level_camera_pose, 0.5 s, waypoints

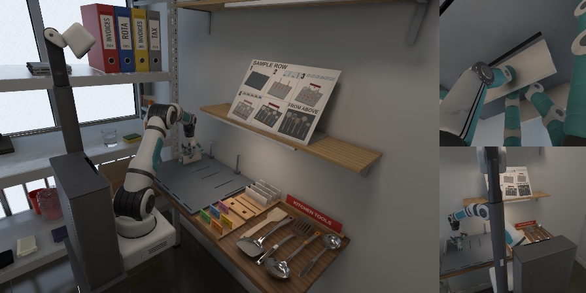R -149 690 1370, 1 99 11, -66 -8 75, 2, tips 0 -8 146, 94 -31 143, 6 7 147, -6 7 147, -89 -29 145. Base. Camera 748, 2 41 91, 100 -6 0
R463673592501599511434492575002t500500500i500500500m500500500r500500500l500500500 B500500500

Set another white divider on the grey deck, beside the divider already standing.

R463674591501598517434488574000t500515490m490488491r509488490l499500500 B500500499
